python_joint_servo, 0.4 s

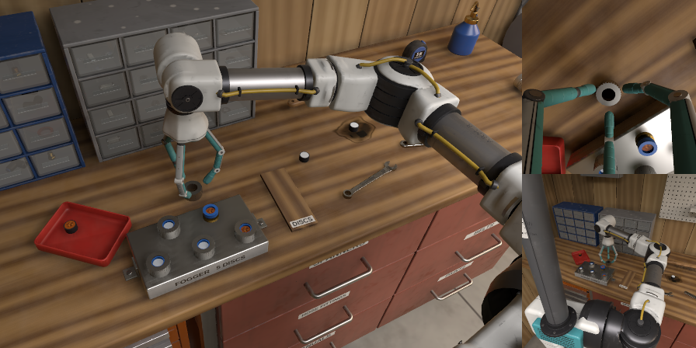R joints 96 11 -84 81 89 -96 -125, 652 52 38, 0 0 -100, -97 -26 0, 47, tips 0 -30 199, 26 15 199, -26 15 199. Torso joints 279. Camera 64 313 725, 56 -42 -72, -57 -82 4
arm.servo_j([1.680, 0.192, -1.470, 1.413, 1.558, -1.676, -2.184])
arm.gripper.move(0.047)
arm.move_thumb(0.000, -0.030, 0.199)
arm.move_index(0.026, 0.015, 0.199)
arm.move_middle(-0.026, 0.015, 0.199)
torso.move(0.279)

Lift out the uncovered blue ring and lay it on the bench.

arm.servo_j([1.742, 0.241, -1.423, 1.606, 1.642, -1.736, -2.030])
arm.gripper.move(0.035)
arm.move_thumb(0.000, -0.024, 0.198)
arm.move_index(0.018, 0.011, 0.198)
arm.move_middle(-0.019, 0.010, 0.198)
